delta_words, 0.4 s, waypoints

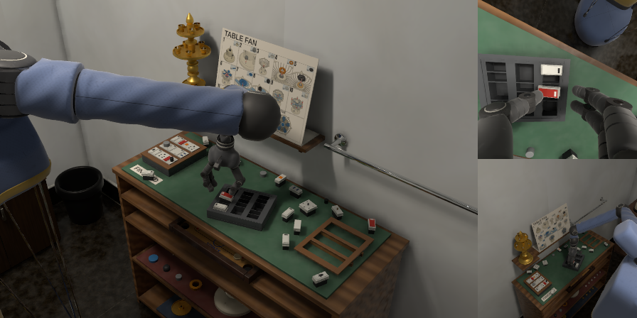R -70 1136 1494, -8 100 3, -92 -8 37, 51, tips 0 -38 176, 15 36 178, -15 36 178. Base. Camera 1238, -1 56 83, 100 1 0

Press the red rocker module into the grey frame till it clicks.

R left 24 down 17 away 9 tipaway 2 tipleft 5 open 1t500500500i500500500m500500500 B500500500
